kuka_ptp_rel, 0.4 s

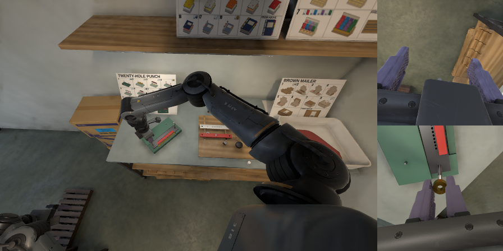R joints 87 23 -109 67 -70 6 57, 583 -195 133, 0 0 -100, -98 19 0, 21. L joints 34 6 -3 74 19 -109 16, 604 303 151, 0 0 -100, 58 -82 0, 94. Torso joints 574. Base. Camera 200 -57 813, 30 -44 -85, -82 -57 0

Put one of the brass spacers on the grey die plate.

R: PTP_REL {A1 -0.90, A2 -0.27, A3 -0.25, A4 -0.80, A5 0.78, A6 -0.28, A7 -0.40}
R: GRIP(0.4)
